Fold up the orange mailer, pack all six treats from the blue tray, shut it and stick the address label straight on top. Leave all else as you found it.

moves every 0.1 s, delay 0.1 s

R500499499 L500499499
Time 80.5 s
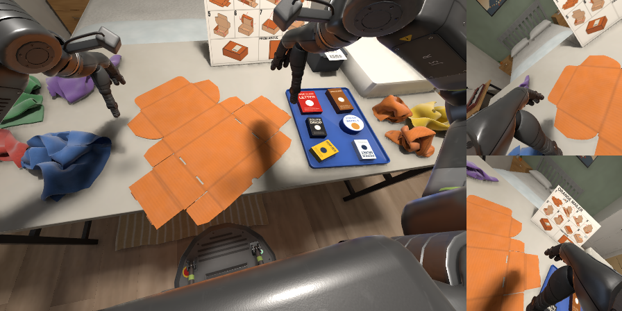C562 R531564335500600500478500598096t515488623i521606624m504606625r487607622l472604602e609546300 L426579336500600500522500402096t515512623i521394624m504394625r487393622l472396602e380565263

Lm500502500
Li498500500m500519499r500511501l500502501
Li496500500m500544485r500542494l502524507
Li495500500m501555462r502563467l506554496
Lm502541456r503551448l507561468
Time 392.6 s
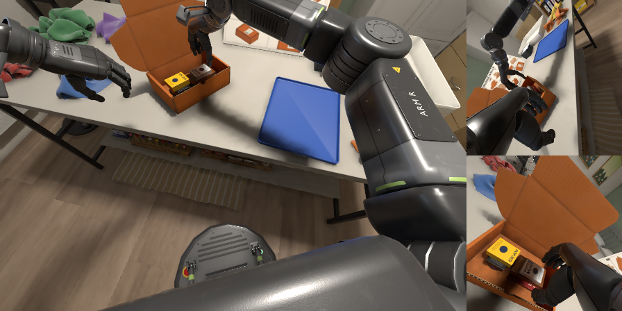C562 R478583387497600506438494579055t515512625i521582626m504582625r488582622l472585609e560541321 L425577334491597522408501461042t515482624i521425625m504425625r488425621l472423609e372554252

R536467478511513507500
R536468479510513507500
R536468479510513506500
R536467479511513506500e534492484
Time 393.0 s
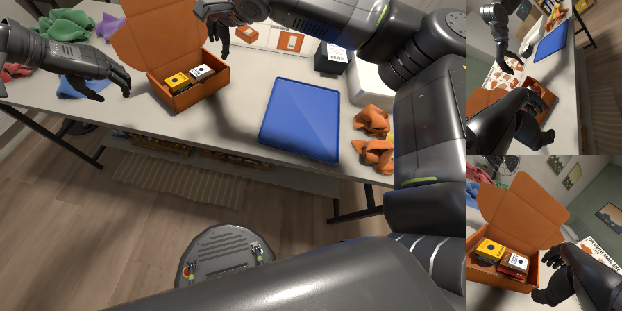C562 R492570379490597523455475586055t515512625i521582626m504582625r488582622l472585609e581537316 L425577334491597522408501461042t515482624i521425625m504425625r488425621l472423609e371554252

R528474483509510505500e527493486
R515485491504506503500
hold
hold
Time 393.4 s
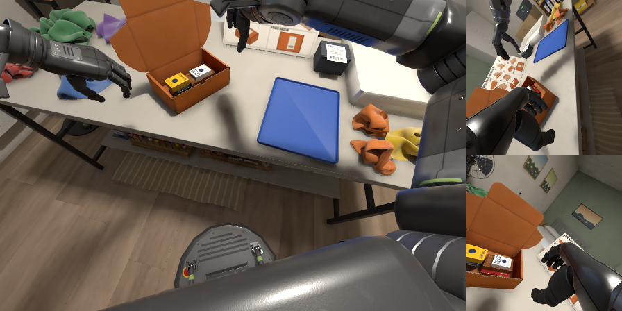C562 R502560373488593536469462587055t515512625i521582626m504582625r488582622l472585609e592535311 L425577334491597522408500461042t515482624i521425625m504425625r488425621l472423609e371554252

hold
hold
hold
hold
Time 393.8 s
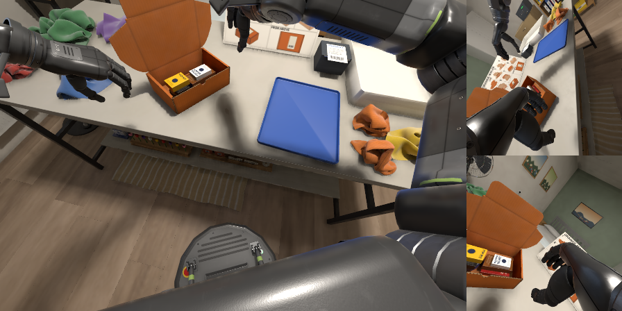C562 R503560373488593535470463588055t515512625i521582626m504582625r488582622l472585609e592534311 L425578334491597522408500461042t515482624i521425625m504425625r488425621l472423609e371554252

R500499499
hold
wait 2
B500497504
B501489516
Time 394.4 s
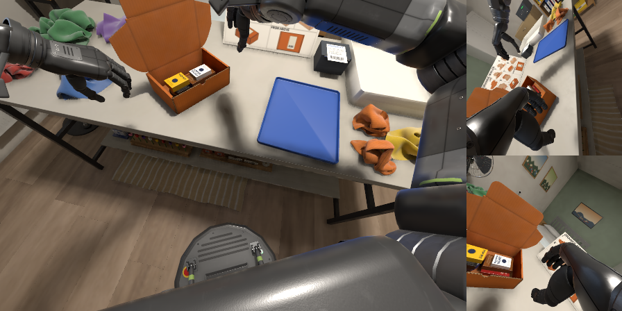C562 R503560373488593535470463588055t515512625i521582626m504582625r488582622l472585609e591534311 L425577334491597522408500461042t515482624i521425625m504425625r488425621l472423609e371554252

B503476532
R504499500 B505465547
B507455560
B508450567
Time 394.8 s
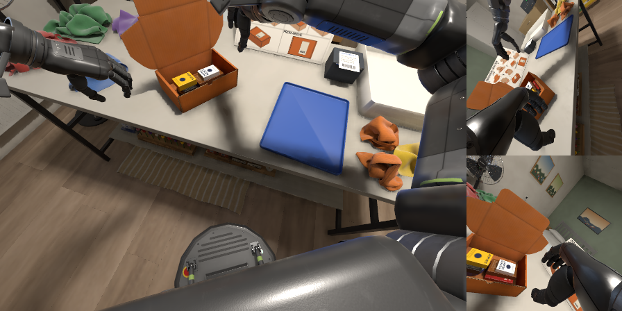C562 R503560373488593535470463588055t515512625i521582626m504582625r488582622l472585609e593534308 L425577334491597522408500461042t515482624i521425625m504425625r488425621l472423609e371554255

B509448571
B509450569
B508454563
B506462553
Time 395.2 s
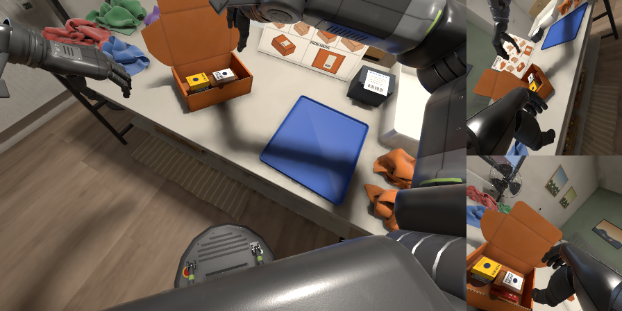C562 R502560373488593535470463588055t515512625i521582626m504582625r488582622l472585609e591534308 L425577334491597522408500461042t515482624i521425625m504425625r488425621l472423609e369554254

B504472539
B502485521
hold
hold
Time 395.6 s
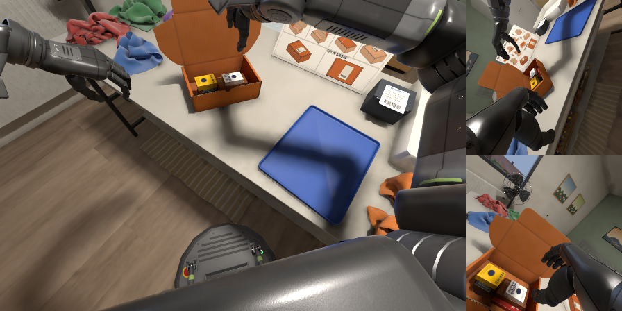C562 R502560373488593535470463588055t515512625i521582626m504582625r488582622l472585609e590534310 L424577334491597522408500460042t515482624i521425625m504425625r488425621l472423609e370554251

hold
hold
hold
hold
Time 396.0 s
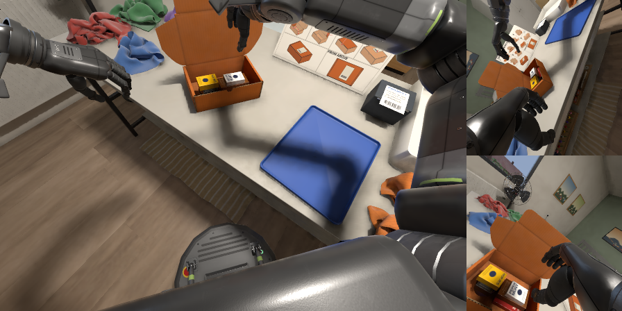C562 R503560373488593535470463588055t515512625i521582626m504582625r488582622l472585609e592534311 L425578334491597522408501461042t515482624i521425625m504425625r488425621l472423609e372554252

hold
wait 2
Lt500503501i500496501m500504498r500501500
Lt500512502i498486502m500519487r500512495l501505499
Lt500522501i496476500m501527471r501532475l504523491
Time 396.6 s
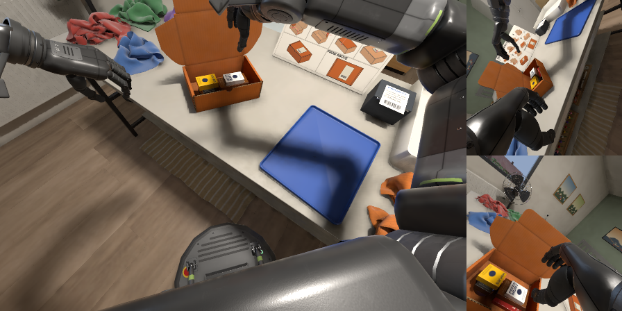C562 R503560373488593535470463588055t515512625i521582626m504582625r488582622l472585609e592534311 L425577334491597522408500461043t515482624i521424626m504426625r488425621l472423609e371554252

Lt500525498i495477497m502525457r502533455l507538471
Lt500519497i496484496m502513468r501519458l504530457
Lt500510498i498493498r500503474l501512464
Lm500501494r500500488l500501480
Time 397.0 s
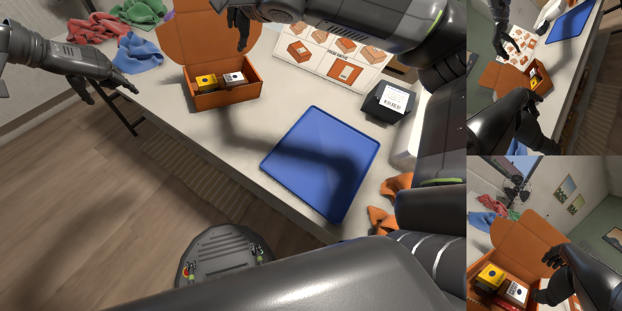C562 R503560373488593535470463588055t515512625i521582626m504582625r488582622l472585609e592534311 L425577334491597522408500461067t515509624i516397624m506456582r489460579l479461581e371554252

Lm500500495r501500495
R500496500t500502500i500498500m500497500r500497500l500496500 L501498500500499500500t500497501i500508502r501500497l501500497
R495480508503500501500t500504500i500496500m500495500r500495500l500493500 L505495503501493497500t500492502i500511502
R490462516505500502500t500505500i500496500m500495500r500495500 L509491506502486494500t500489501i500511501
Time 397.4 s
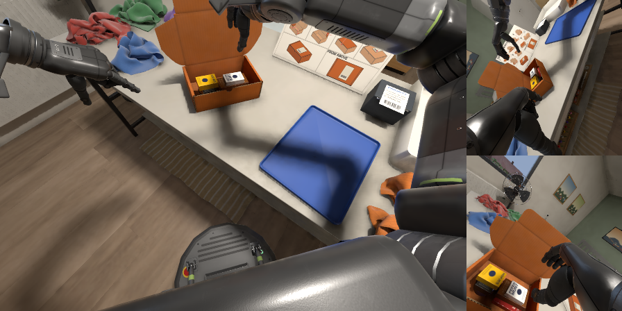C562 R503559373488593535470463588055t515512625i521582626m504581625r488582622l472584609e591534311 L425577334491597522408500460070t515512623i515397624m506457575r490460567l478461561e371554252

R487451520506500502500i500495500m500496500r500496500 L510489508502482492500t500488501i500511500
R487451521506500502500i500498500m500499500e479481505 L510488508502481491500t500490500i500510500
R487458527506500502500t500511498i500494499m500496499e477483505 L511489508502481492500t500490500i500511500
R486467534505500502500t500502500i500498500m500499500 L511489508502482492500t500490500i500511500
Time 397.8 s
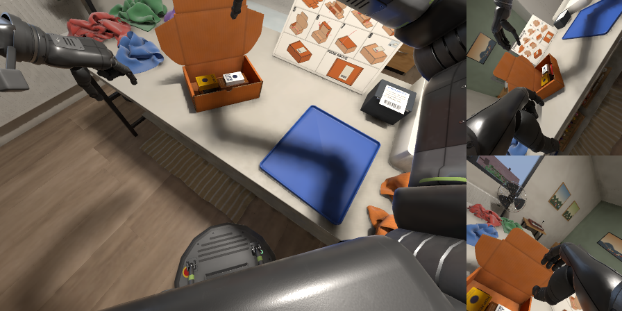C562 R498542381486590542471456585045t516516625i521577626m504576625r488576622l472578609e584528313 L429574337496597523420510441048t515498625i515412626m506457574r490460566l479461560e371553252

R484475541504500502500 L511488509502482492500t500490500i500509500
R484486543 L510490509502481492500t500491500i500505500
R488505534498500499500 L511489508502481492500t500500499i500504500l500500499
R493523521494500498500 L512489508502481492500t501490499i501514498m500500498r500500498l500500498
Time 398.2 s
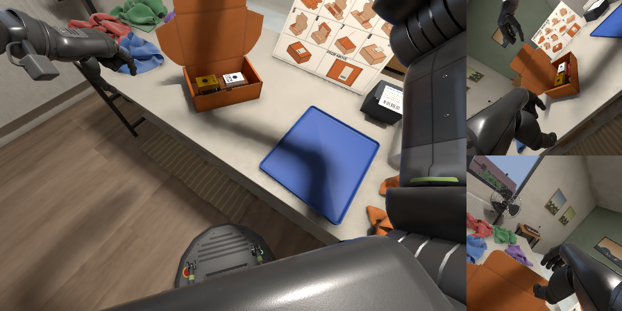C562 R491532398484588546472452583040t515519625i521575626m504575625r488576622l472578609e571525316 L433570342501597524440520422031t515486625i515424626m506457574r490460566l479461560e372553254

R497530510494500498500 L512488508502482492500t500498500i500501500m500499500r500500499l500500499
R500524503496501499500e496507502 L512488508502482492500t500497500i500500499
R502514499 L511488507502481492500i499493500m500500501r500500501
R502504498500500500500 L511489507502481492500
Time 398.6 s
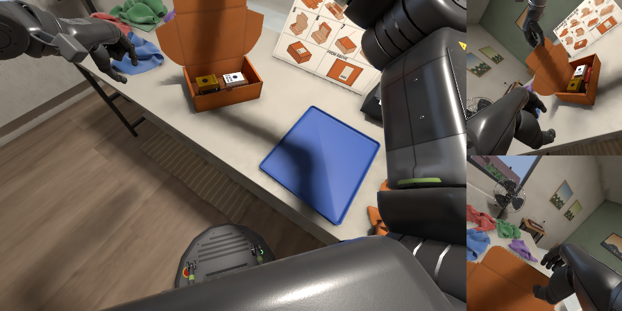C562 R489542403486591539471459586041t515519625i521575626m504575625r488576622l472578609e565528318 L438566345505596527465528410024t515482624i515428625m506456574r490460565l478461559e374552257

L512488508503481492500e510496515
L512489509502481492500
L511489508502481492500
L511490508502482492500
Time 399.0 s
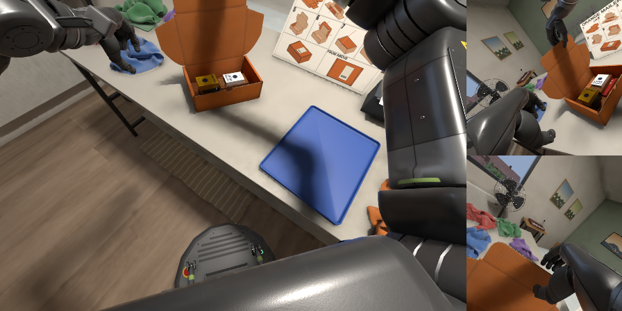C562 R489543403487591539471459586041t515519625i521575626m504575625r488576622l472578609e566528318 L442561349508594532494533406026t515482624i515425625m506457574r490460566l478461559e378551263

L511489508502482492500
R500499499 L512489508502482492500
L511489508502481492500
L512489508502481492500
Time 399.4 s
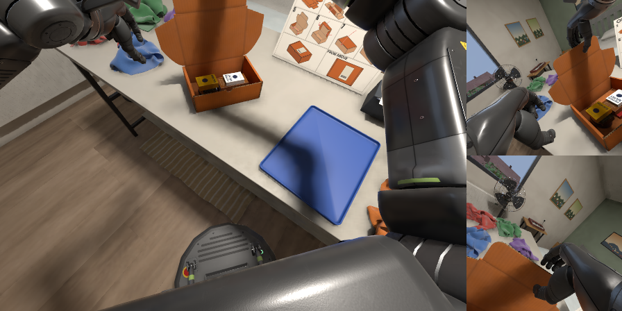C562 R489543403487591539471459586041t515519625i521575626m504575625r488576622l472578609e566528318 L446557353511592537522534409026t515482624i515425625m506457574r490460566l478461559e385550271

L512489508502481492500
L511490507502483493500e522492519
L507493504501489496500
hold
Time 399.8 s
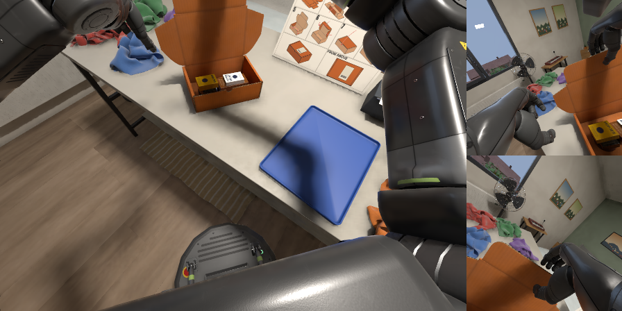C562 R489543403487591539471459586041t515519625i521575626m504575625r488576622l472578609e566528318 L450554356511590542546532417026t515482624i515425625m506457574r490460566l478461559e394548280

hold
L499499498500500500500
hold
hold
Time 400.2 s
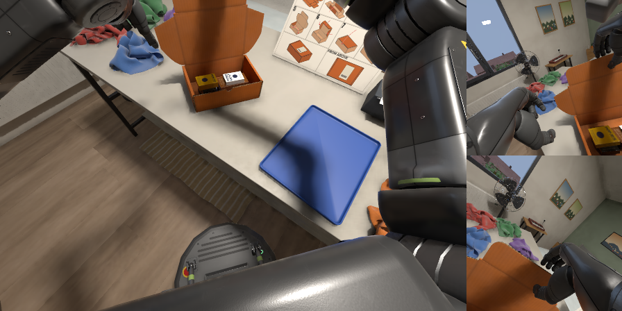C562 R489543403487591539471459586041t515519625i521575626m504575625r488576622l472578609e566528318 L451552357510590543552532421026t515482624i515425625m506457574r490460566l478461559e395547281

hold
L501498498
R500499499
hold
hold
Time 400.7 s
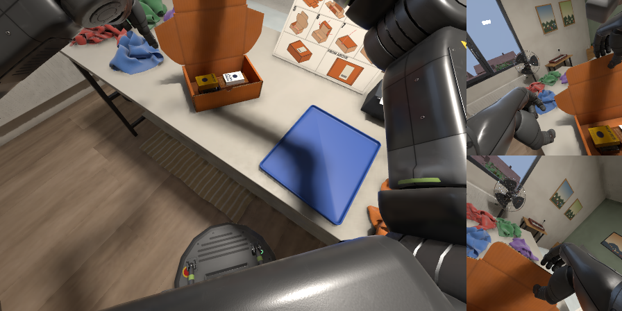C562 R489543403487591539471459586041t515519625i521575626m504575625r488576622l472578609e566528318 L452552356510590543552532421026t515482624i515425625m506457574r490460566l478461559e395547281

R500499499t500503500i500496500m500497500r500497500l500496500
Rt500505500i500494500m500495500r500495500l500494500
Rt500505500i500494500m500495500r500495500l500494500
Rt500505500i500494500m500495500r500495500l500494500
Rt499505500i500494500m500495500r500495500l500495500
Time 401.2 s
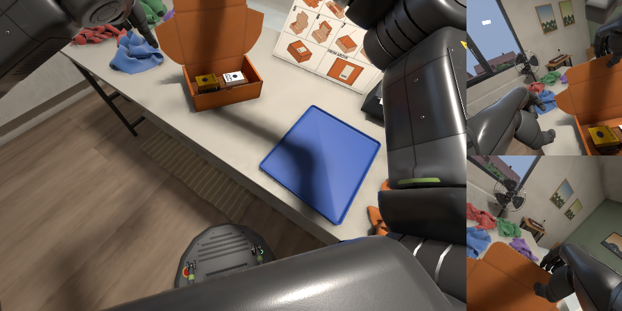C562 R489543403487591539471459586032t516523625i521569626m504570625r488571622l472572609e566528318 L452552356510590543552531421026t515482624i515425625m506457574r490460566l478461559e395547281

Rt499505500i500494500m500495500r500495500l500495500
Rt500505500i500493500m500495500r500495500l500495500
Rt500505500i500493500m500495500r500495500l500495500
Rt500505500i500493500m500495500r500495500l500495500
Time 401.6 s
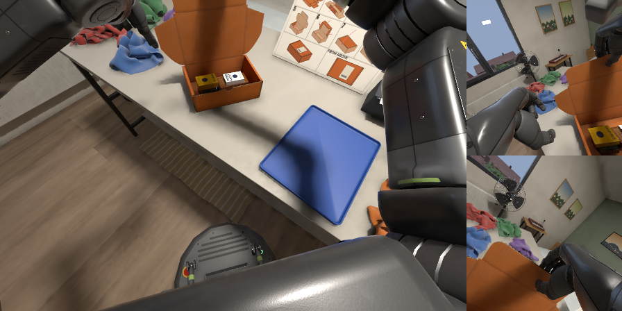C562 R489543403487591539471459586018t515529625i521561626m504563625r488565622l472565609e566528318 L452552356510590543552532421026t515482624i515425625m506457574r490460566l478461559e395547281

Rt500506500i500493500m500495500r500495500l500496500
Rt500506500i500493500m500495500r500495500l501495500
Rt500506500m500494500r500494500l501496500
Rt500506500i500496499m500494500r500494500l500496500
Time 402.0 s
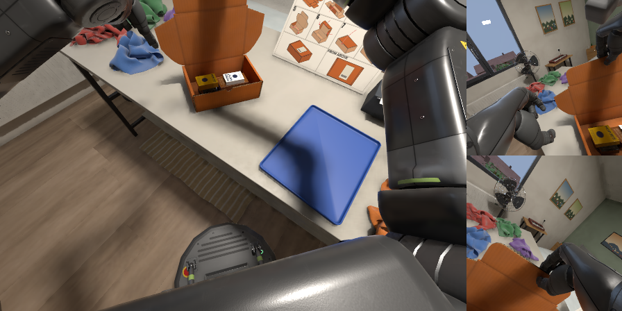C562 R489543403487591539471459586006t515535625i521554626m504558626r488559622l472560609e566528318 L452552356510590543552531421026t515482624i515425625m506457574r490460566l478461559e395547281

Rt500501499m500494500r500494500l500496500
Rt501511496i500492497m500499499r500492500l500492500
Rt502521491i499487495m501498497r500497498
Rt503529487i499485493m501496496r500495498
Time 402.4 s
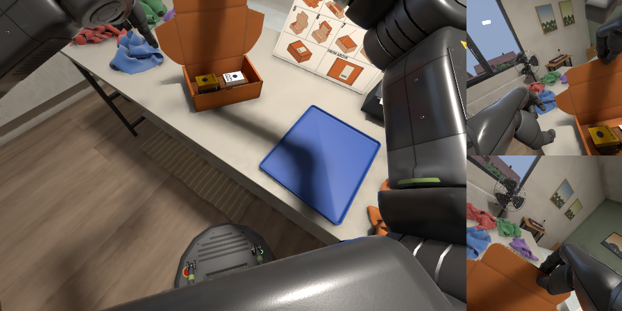C562 R489543403487591539470459586000t515536625i521551626m504552625r487552623l472553609e566528318 L452552356510590543552532421026t515482624i515425625m506457574r490460566l478461559e395547281

Rt503528488i498486494r501495497l501499500
Rm500497498r501496498l501498500
Rm500497499r501495498
Rl501498499
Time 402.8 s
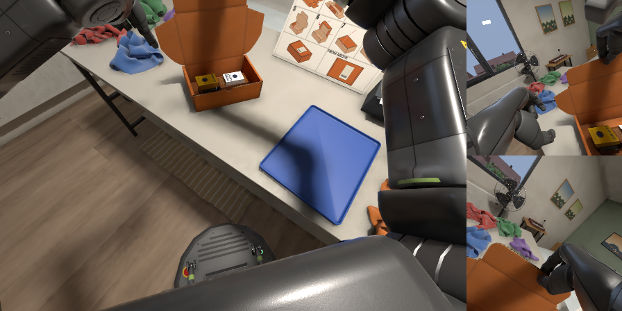C562 R489543403487591539470459586000t514538624i517551625m504552624r487553622l472552610e565528318 L452552356510590543552532421026t515482624i515425625m506457574r490460566l478461559e395547281

Ri503485494r501495498l502497499
R503500494503500502500
R506501484507500503500
R509504476512500505500
R510507473515500507500
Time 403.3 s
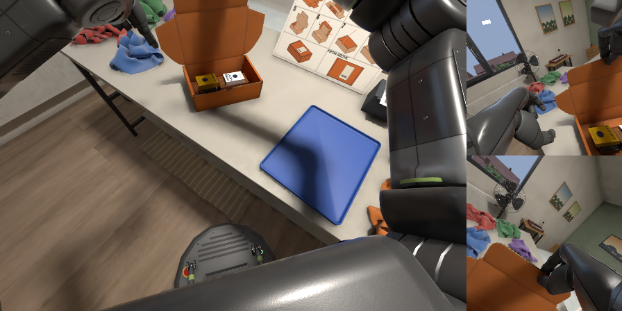C562 R490543402487590541470457585000t514538624i518550625m504552624r487552622l472551610e570529317 L452552356510590542552531421026t515482624i515425625m506457574r490460566l478461559e395547281

R509510476517500507500
R507513481517500507500e525524495
R505516485517500507500e519527496
R504520489516500508500e514532497
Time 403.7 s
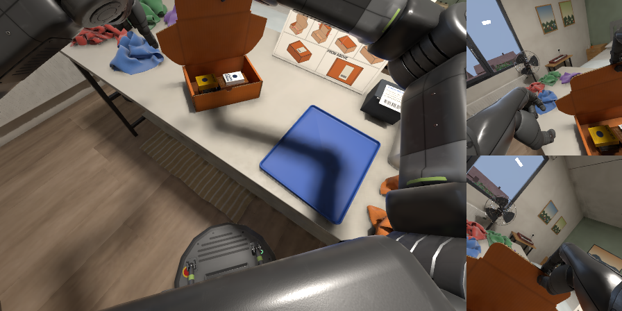C562 R493545393481578560474437573000t514538624i518551625m504552624r487552622l472551610e582536315 L452552357510590543552532421026t515482624i515425625m506457574r490460566l478461559e395547281

R502524492516500508500m500498499r501495497l501498499e509537498
R501529496516500508500m500496498r501495498e506540498
R500533499516499507500
R500531500517499507500
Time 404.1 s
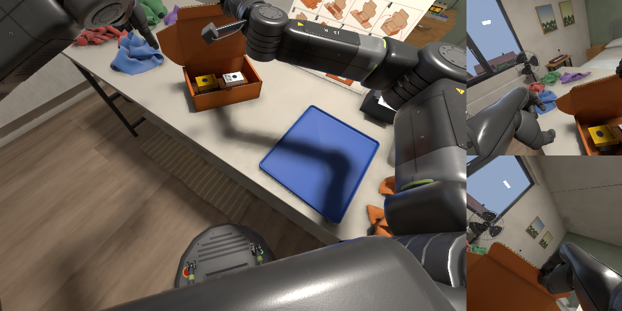C562 R494549389475558578480419555000t515539624i518551626m504553624r488552622l472550609e587549315 L451552357510590543552532421026t515482624i515425625m506457574r490460566l478461559e395547282

R500530500517499507500
R499530502517500507500r500498499
R497532506516500507500e486534497
R496533511515500506500e481529499
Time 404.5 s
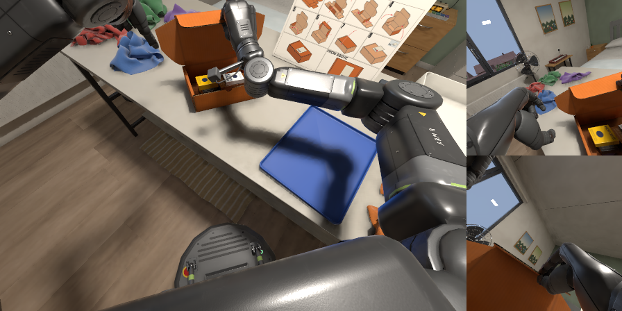C562 R494558389470534589488406532000t515538624i517552626m504553624r488551622l473549609e586565313 L452552357510590543552532421026t515482624i515425625m506457574r490460566l478461559e395547281

R495529510510499504500
R497521506
R498512502499499500500t503526488i502480492m501490495
hold
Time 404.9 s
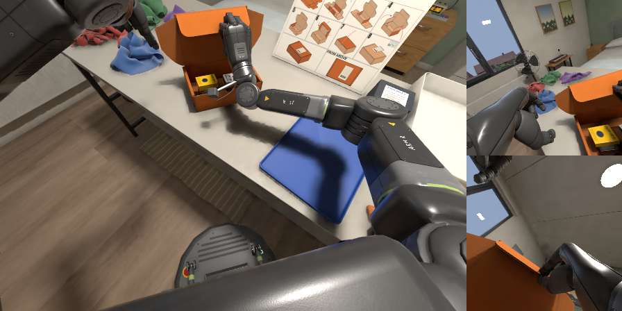C562 R493566393468511594496401511004t515537625i517555627m504558626r487554623l473549609e580573313 L451553357510590542552531421026t515482624i515425625m506457574r490460566l478461559e395547281

hold
hold
Rt499529487i493480491m500492497r501497499
hold
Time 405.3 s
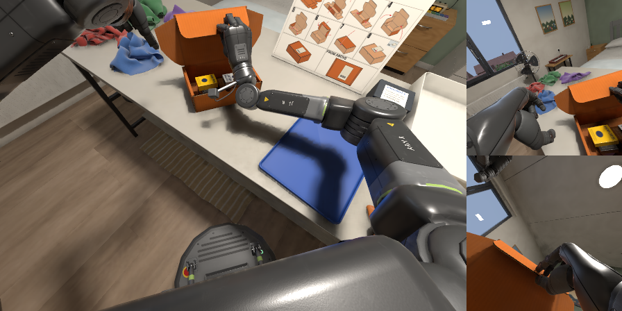C562 R493566393468510594497401510004t518535625i526553627m505556625r487553622l473549609e580573313 L451552357510590543552532421026t515482624i515425625m506457574r490460566l478461559e395547281

hold
hold
R498508500
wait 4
R499500497491500497500t501522492i497483494m500493498r500497499
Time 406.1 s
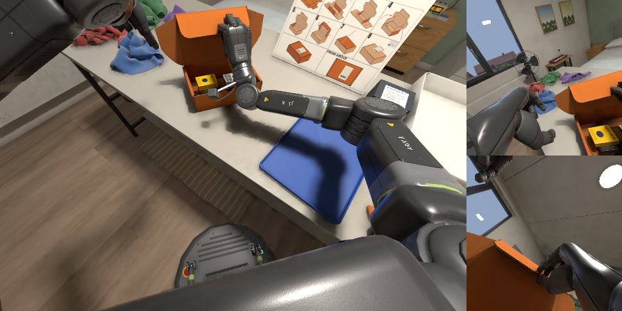C562 R493566393468511594497401510004t516536625i522555627m504556625r488553623l473549609e580574313 L451552357510590543552532421026t515482624i515425625m506457574r490460566l478461559e395547281

R501493493486500495500t500508498i499494498m500498499r500499500
R502487491484499494500t500499500i501500500m500501500r500501500
R502485491485499495500t501498500i501501500l500502500
R501482492486500495500t500498500i500502500m500503500r500502500l500503500
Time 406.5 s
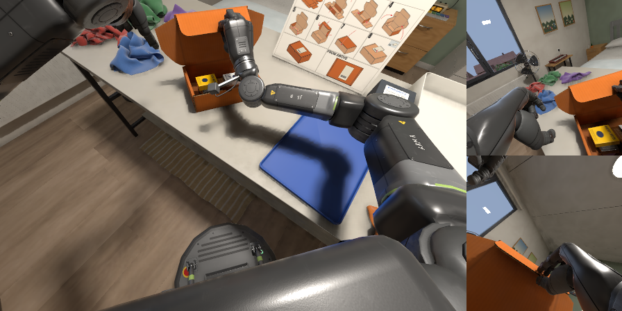C562 R494564390469525592492403523006t515535625i522556627m504557625r488554623l473549609e585570312 L451552357510590542552531421026t515482624i515425625m506457574r490460566l478461559e395547281

R500482494487500495500t500497500m500503500r500503500l500504500e506475503
R500482497488500496500t500495500i500509500m500506500r500504500l500507500e504474504
R501482497489500496500t500492499i500508497m500510500r500515499l499515500e503475503
R504479490488500496500t500488499i499516497m500513500r499517499l499519501e506474500
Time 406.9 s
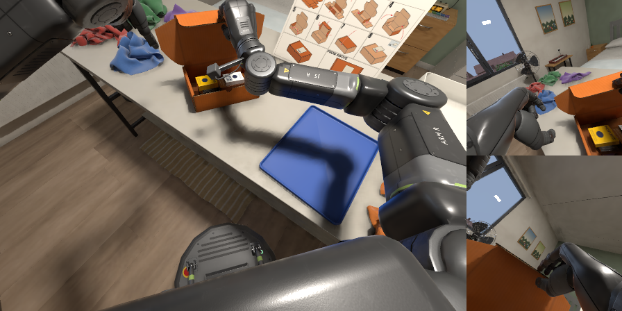C562 R494558388470543585486410540013t515532625i522560627m504561625r488557623l473553609e588560313 L452552357510590543552532421026t515482624i515425625m506457574r490460566l478461559e395547281

R507476482487500496500t500488499i499513498m500513500r500513499l500519501e509471498
R515477481486500496500i499509500m500508500r500508499l500512500e515471494
R524482488484501497500t500497500m500502500l501506500e520474490
R536485499482502500500i500500501r500502500e525477485
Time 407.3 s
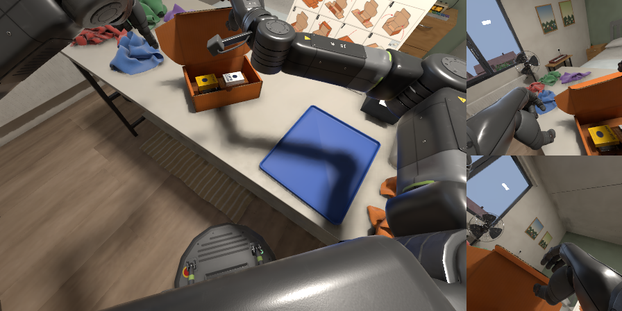C562 R498550382473559576481419556041t515519624i521575625m504576625r487574622l472575610e592549312 L452552356510590543552532421026t515482624i515425625m506457574r490460566l478461559e395547281

R545491507480503502500m500499500e527481482
R550494511480503504500e527485480
R550497511480503504500
R547503510480502505500
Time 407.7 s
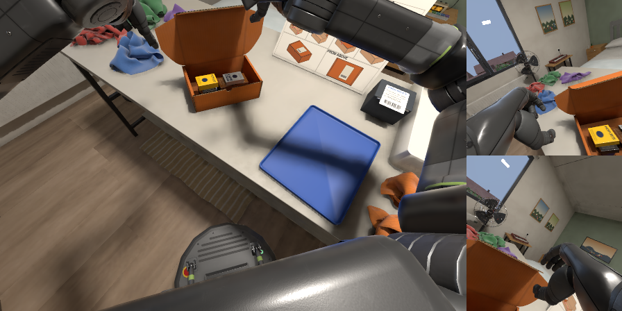C562 R515547383474576559485436576042t515519624i521575626m504575625r487576622l473578610e602541305 L451552357510590542552532421026t515482624i515425625m506457574r490460566l478461559e395547281

R543510509480501506500
R542512508481501506500
R539512507482501506500
R525507503488500504500
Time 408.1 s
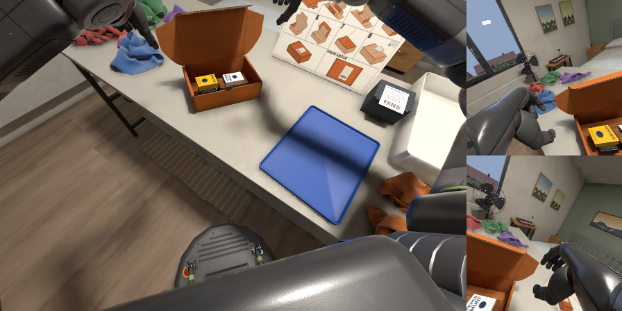C562 R531550387469587540490456589041t515519624i521575626m504575625r487576622l473577610e609540298 L451552357510590543552532421026t515482624i515425625m506457574r490460566l478461559e395547281

hold
hold
hold
hold
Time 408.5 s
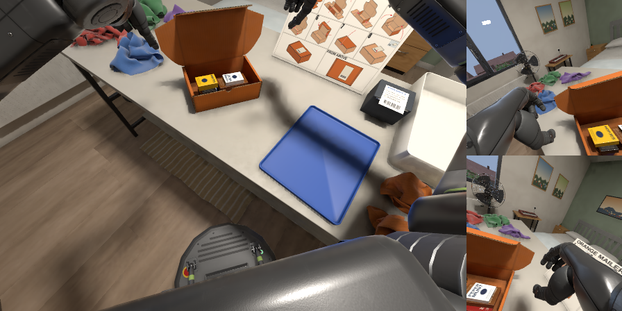C562 R539553388465590527492468595041t515519624i521575626m504575625r487576622l473577610e611540297 L451552357510590543552532421026t515482624i515425625m506457574r490460566l478461559e395547281

hold
hold
R498498499
hold
hold
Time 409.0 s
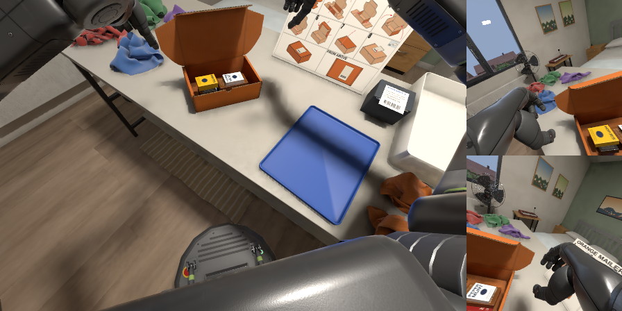C562 R539553388465590527492468595041t515519624i521575626m504575625r487576622l473577610e611540297 L451552357510590542552532421026t515482624i515425625m506457574r490460566l478461559e395547281

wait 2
Rt499497501i499504501m500496498r500498500
Rt499487502i497514502m501483488r501485494l501496499
Rt500478501i496522500m502470468r502468475l504474490
Rt500475498i495521498m502475459r502467456l506464472
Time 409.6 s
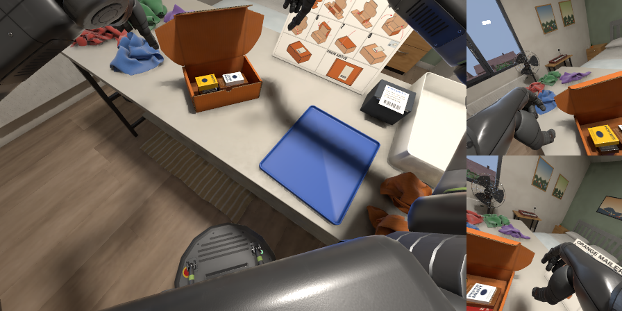C562 R539553388465590527492468595046t515514625i520581627m504568621r488571620l473576609e611540297 L451552357510590542552532421026t515482624i515425625m506457574r490460566l478461559e395547281

Rt501482496i497516496m502488465r502482458l505469458
Rt500490497m501498485r501495474l502487464
Rt500496499m500499494l500498479
Rm500500496
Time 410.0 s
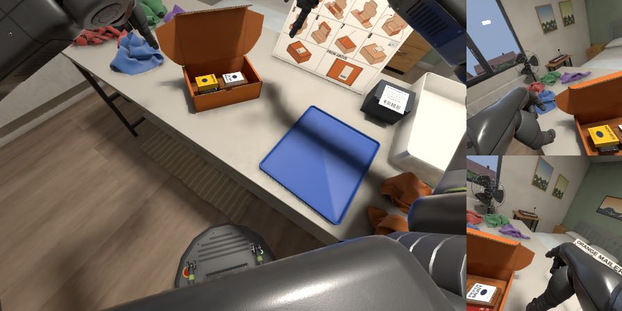C562 R539553388465590527492468595068t515489623i516602625m506544578r490540572l479538568e611540297 L451552357510590542552532421026t515482624i515425625m506457574r490460566l478461559e395547281

Rr500501496l501501496
Rr500501496
R499499500500500501500t500503501i499498500 L498499500500500499500
R499500506498501503500t500508501i499492500 L495500505500500496500
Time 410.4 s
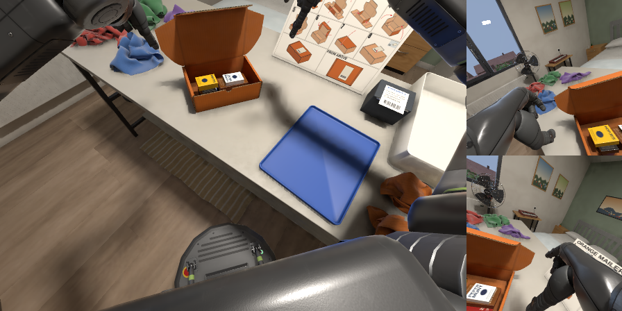C562 R539553388465590527492468595069t515488623i516601625m506544574r490540567l479539559e611540297 L451552357510590542552532421026t515482624i515425625m506457574r490460566l478461559e395547281

R499500513495501506500t500511501i499490500e492498508 L491501510501499492500
R498501516494501508500t500512500i500493499e491498508 L488501513501499490500
R498500517494501509500t500512500i500492499 L487501514501499489500
R498500517494501509500t500512500i500489500 L488499514501499489500
